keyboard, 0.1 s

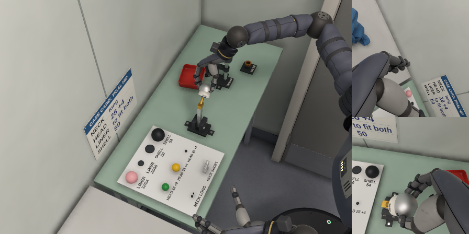R 75 1040 912, -7 85 -52, -76 29 58, 39, tips 15 20 124, 24 73 125, 6 74 125, -10 42 57, -22 41 51. L 69 889 384, -52 14 84, 80 -26 54, 96, tips 15 12 123, 21 -106 124, 4 -106 125, -13 -107 122, -28 -104 102. Camera 2058, -3 80 60, 100 3 0

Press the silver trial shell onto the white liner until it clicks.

R> d1 r2 i2 e1 x14
